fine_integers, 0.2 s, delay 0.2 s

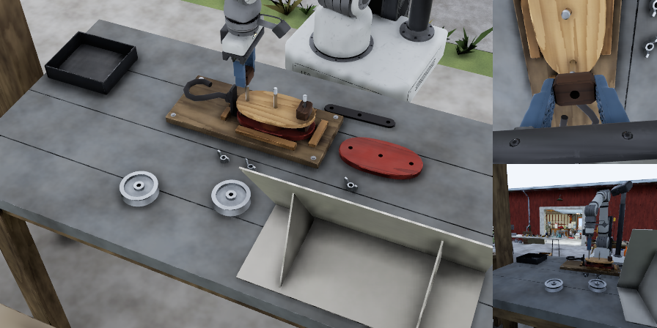R 455 -36 962, 0 0 -100, 99 17 0, 39. Base. Camera 1413 615 1932, -56 -39 -73, -53 84 -4
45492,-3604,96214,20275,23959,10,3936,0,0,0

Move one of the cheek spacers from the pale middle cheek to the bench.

52385,-5082,97845,20291,23962,6,2739,-18,0,1
